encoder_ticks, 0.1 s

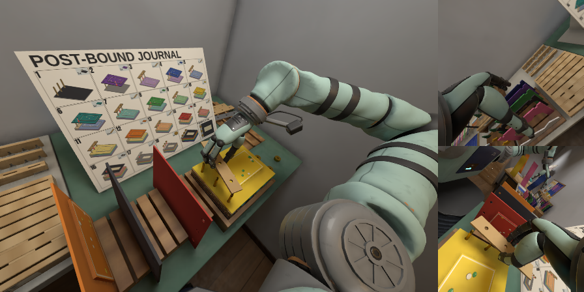R joints 116 124 -88 136 -57 73 109, 348 -264 142, -5 10 -99, 20 98 9, 23, tips 13 22 104, 17 57 105, 3 57 105. L joints 92 105 -31 134 132 -105 93, 430 270 233, 0 0 -100, -100 0 0, 81, tips 13 10 103, 18 -89 104, 3 -90 105. Torso joints 111. Base. Head -44 32. Camera 222 -63 411, 41 -59 -69, -66 -72 22
3364,3457,1052,3591,1395,2882,3291,23,13,22,104,17,57,105,3,57,105,3089,3243,1694,3568,3544,849,3101,81,13,10,103,18,-89,104,3,-90,105,111,0,0,2048,1545,2406

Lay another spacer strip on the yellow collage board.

3368,3429,1055,3608,1423,2901,3231,8,14,40,99,17,47,102,4,51,103,3089,3244,1694,3568,3544,849,3101,81,13,10,103,18,-89,104,3,-90,105,111,0,0,2048,1545,2407
